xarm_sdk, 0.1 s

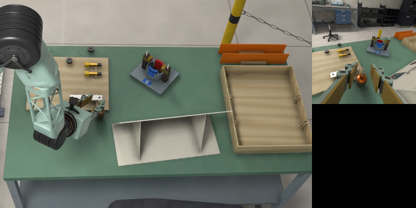R 735 -96 162, 70 44 -56, 53 -85 0, 42. Base. Camera 249 -1007 1740, 37 42 -83, 84 -53 10
arm.set_servo_cartesian([735.3, -96.2, 161.7, -179.5, -56.1, 31.6])
arm.set_gripper_position(205)
base.move(0.0, 0.0, 0.0)

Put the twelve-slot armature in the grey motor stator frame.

arm.set_servo_cartesian([747.8, -88.1, 135.7, -179.7, -56.1, 31.6])
base.move(0.0, 0.1, 0.0)
